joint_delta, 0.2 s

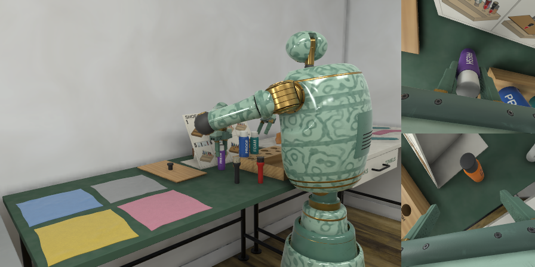R joints 79 66 -78 76 135 -83 -25, 541 -393 113, 15 47 -87, 81 -57 -17, 110. L joints 78 22 -78 94 109 -116 100, 489 76 82, 1 0 -100, -13 -99 0, 37. Torso joints 299. Base. Camera -481 1285 466, 66 -73 -18, -74 -67 -3

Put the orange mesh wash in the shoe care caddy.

R575454436459513484427500 L501500500501501499501495 B500500500
